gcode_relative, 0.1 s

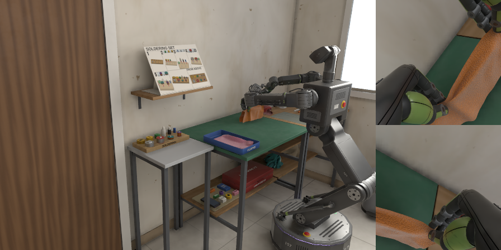R 624 -161 121, 0 -1 -100, 99 -13 0, 0, tips 15 37 125, 22 51 126, 4 51 127, -13 47 122, -28 49 110. L 621 2 99, 7 -1 -100, -94 34 -7, 0, tips 15 -37 126, 20 -52 126, 4 -52 127, -13 -47 122, -28 -49 109. Base. Camera -853 1781 711, 74 -59 -31, -62 -78 0

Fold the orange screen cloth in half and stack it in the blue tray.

T1 G91 G1 X-7.5 Y-0.9 Z-6.3
T2 G91 G1 X-5.3 Y-0.8 Z-4.3 A-0.3 B-0.8 C-0.4 S0.0
